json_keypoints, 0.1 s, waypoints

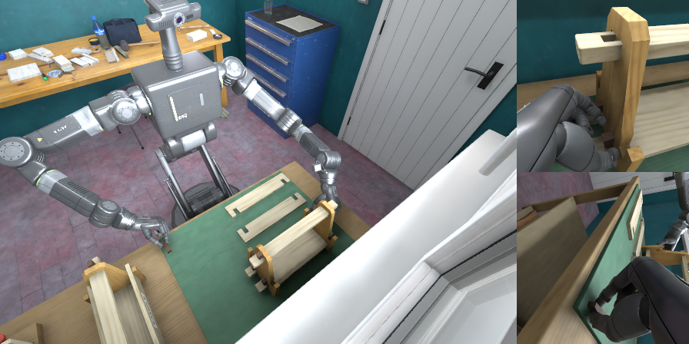R 385 -318 23, 61 3 -79, -5 100 0, 1, tips 15 34 124, 16 55 126, 7 44 68, -10 41 60, -21 40 55. L 661 177 76, 2 -61 -79, -100 -4 1, 20, tips 15 -23 125, 16 -71 125, 6 -44 74, -10 -40 66, -21 -39 60. Base. Camera 908 -284 880, -52 39 -75, 59 81 1
{"right": {"points": [311.5, -321.1, 118.0, 385.8, -328.2, 23.4, 384.8, -307.5, 23.4], "thumb": [15.2, 33.7, 124.3], "index": [16.1, 54.9, 125.8], "middle": [6.6, 43.9, 68.2], "ring": [-9.6, 41.1, 60.3], "little": [-20.9, 40.1, 55.0]}, "left": {"points": [658.4, 250.7, 171.2, 640.9, 176.6, 76.5, 680.4, 178.1, 76.2], "thumb": [15.0, -22.8, 124.5], "index": [15.6, -71.2, 125.3], "middle": [6.4, -43.6, 73.8], "ring": [-10.0, -40.0, 66.2], "little": [-21.2, -39.1, 59.6]}, "base": [0.0, 0.0, 0.000]}

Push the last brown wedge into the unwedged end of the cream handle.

{"right": {"points": [312.2, -320.2, 124.8, 386.6, -326.9, 30.3, 385.5, -306.4, 30.2], "thumb": [15.1, 38.2, 122.8], "index": [16.4, 49.9, 124.3], "middle": [6.6, 43.9, 68.9], "ring": [-9.7, 41.3, 59.9], "little": [-20.5, 40.1, 55.1]}, "left": {"points": [640.8, 249.4, 181.4, 622.5, 175.1, 86.6, 663.6, 176.7, 86.4], "thumb": [15.3, -20.9, 124.5], "index": [15.6, -70.9, 125.3], "middle": [6.4, -43.5, 73.4], "ring": [-10.0, -40.7, 66.1], "little": [-21.6, -39.0, 58.8]}, "base": [0.9, 0.0, 0.000]}
